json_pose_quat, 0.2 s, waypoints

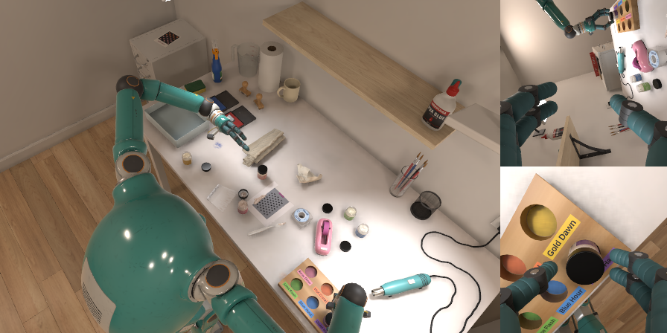R 335 -479 68, -4 -1 -100, -77 -64 4, 56, tips 0 -37 145, 12 36 146, -12 36 147. L 470 151 258, 0 -100 0, 34 0 -94, 57, tips 0 38 146, 12 -36 147, -12 -36 147. Base. Camera -59 -478 1305, 38 42 -82, 77 -64 3
{"right": {"position": [0.335, -0.479, 0.068], "rotation": [0.014, 0.905, -0.424, -0.015], "gripper": 0.056, "thumb": [0.000, -0.037, 0.145], "index": [0.012, 0.036, 0.146], "middle": [-0.012, 0.036, 0.147]}, "left": {"position": [0.470, 0.151, 0.258], "rotation": [0.119, 0.122, 0.697, -0.697], "gripper": 0.057, "thumb": [0.000, 0.038, 0.146], "index": [0.012, -0.036, 0.147], "middle": [-0.012, -0.036, 0.147]}, "base": [0.000, 0.000, 0.000]}

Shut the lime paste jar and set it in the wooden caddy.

{"right": {"position": [0.340, -0.474, 0.104], "rotation": [0.015, 0.913, -0.408, -0.015], "thumb": [0.000, -0.038, 0.145], "index": [0.012, 0.035, 0.146]}, "left": {"position": [0.469, 0.151, 0.258], "index": [0.012, -0.037, 0.147], "middle": [-0.012, -0.037, 0.147]}}
